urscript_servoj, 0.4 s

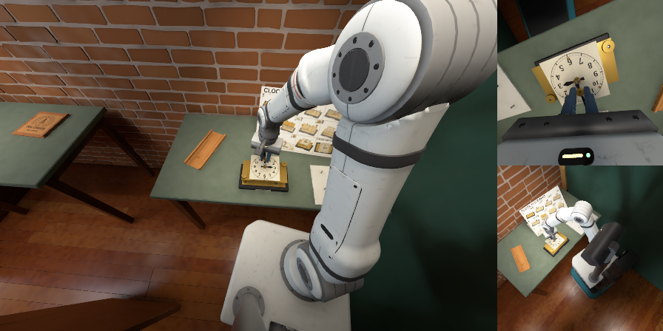R joints -31 17 125 0 38 36, 409 213 140, 0 0 -100, 7 100 0, 14. Torso joints 469. Base. Camera -8 169 708, 53 15 -83, 27 -96 0
servoj([-0.5495, 0.2906, 2.1865, -0.0058, 0.6649, 0.6234])
rq_move(222)
set_torso([0.469])
set_base([0.000, 0.000, 0.0000])

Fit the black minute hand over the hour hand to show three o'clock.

servoj([-0.5486, 0.2948, 2.1930, -0.0044, 0.6521, 0.6207])
rq_move(255)
